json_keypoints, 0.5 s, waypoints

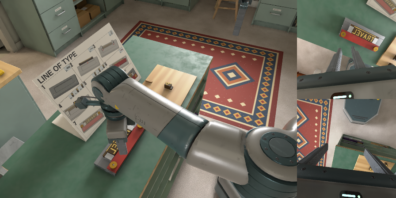R 424 -174 1095, 0 0 -100, 0 100 0, 128. L 669 495 1001, 1 0 -100, 43 -90 0, 33. Camera 450 789 1604, 27 -62 -74, -93 -37 -3
{"right": {"points": [424.4, -173.6, 1215.3, 424.2, -247.8, 1095.4, 424.3, -99.8, 1095.1]}, "left": {"points": [667.6, 494.7, 1121.4, 680.2, 471.2, 1001.4, 657.5, 519.3, 1001.4]}}

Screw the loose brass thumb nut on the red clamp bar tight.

{"right": {"points": [425.0, -173.9, 1215.0, 424.9, -248.1, 1095.1, 425.0, -100.1, 1094.8]}, "left": {"points": [667.5, 492.7, 1122.7, 678.7, 468.6, 1002.7, 656.0, 516.7, 1002.7]}}
